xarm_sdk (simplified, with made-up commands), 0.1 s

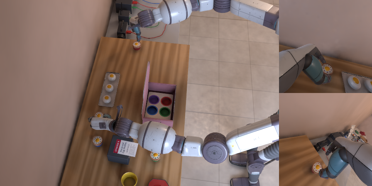R 899 -444 124, -1 0 -100, 48 -88 -1, 41, tips 22 16 154, 21 100 155, 9 54 93. L 1036 125 43, 24 -66 -71, -94 -34 0, 30, tips 21 -22 153, 22 -91 155, 8 -54 91. Base. Camera 696 956 1582, 7 -55 -83, -99 -12 -1
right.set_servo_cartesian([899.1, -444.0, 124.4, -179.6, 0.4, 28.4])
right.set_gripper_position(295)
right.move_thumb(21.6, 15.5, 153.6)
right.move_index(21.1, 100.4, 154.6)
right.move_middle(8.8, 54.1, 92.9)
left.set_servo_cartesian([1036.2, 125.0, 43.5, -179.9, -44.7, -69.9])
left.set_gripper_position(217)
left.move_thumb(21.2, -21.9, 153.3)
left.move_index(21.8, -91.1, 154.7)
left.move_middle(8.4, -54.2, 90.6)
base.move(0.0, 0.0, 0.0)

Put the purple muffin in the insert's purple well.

right.set_servo_cartesian([898.7, -444.2, 124.8, -179.6, 0.4, 28.4])
right.set_gripper_position(296)
right.move_thumb(22.2, 15.2, 153.6)
right.move_index(21.1, 100.7, 154.6)
right.move_middle(8.8, 54.2, 92.1)
left.set_servo_cartesian([1036.2, 125.0, 70.1, -179.9, -44.8, -69.9])
left.set_gripper_position(105)
left.move_thumb(22.3, -28.6, 152.7)
left.move_index(22.8, -84.2, 153.8)
left.move_middle(8.4, -54.3, 86.7)
base.move(0.1, 0.0, 0.0)
